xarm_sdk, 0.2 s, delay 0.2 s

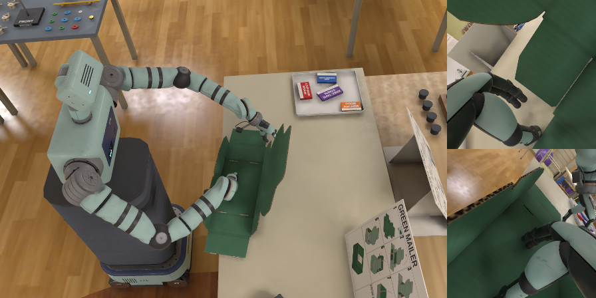R 518 -52 14, 1 2 -100, 21 98 2, 81, tips 12 -10 103, 18 89 104, 4 86 106. L 691 176 17, 19 -8 -98, -89 40 -21, 39, tips 13 -16 104, 18 -67 105, 4 -67 105. Base. Camera 660 -950 1519, -10 59 -80, 99 2 -11
right.set_servo_cartesian([518.0, -52.3, 14.1, 178.7, 0.4, 167.9])
right.set_gripper_position(850)
right.move_thumb(12.4, -10.2, 103.3)
right.move_index(18.2, 89.0, 104.2)
right.move_middle(4.1, 86.5, 105.8)
left.set_servo_cartesian([690.7, 175.7, 17.1, -168.1, 0.0, -114.1])
left.set_gripper_position(410)
left.move_thumb(12.5, -15.7, 104.0)
left.move_index(17.7, -66.9, 105.5)
left.move_middle(3.6, -67.5, 105.1)
base.move(0.0, 0.0, 0.0)

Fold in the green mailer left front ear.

right.set_servo_cartesian([518.5, -52.4, 7.6, 180.1, 0.1, 167.9])
right.move_thumb(12.1, -9.7, 103.2)
right.move_middle(2.7, 91.1, 105.7)
left.set_servo_cartesian([651.4, 186.7, 13.5, -168.2, 0.1, -108.2])
left.set_gripper_position(484)
left.move_thumb(12.8, -9.0, 104.8)
left.move_index(17.5, -67.5, 105.7)
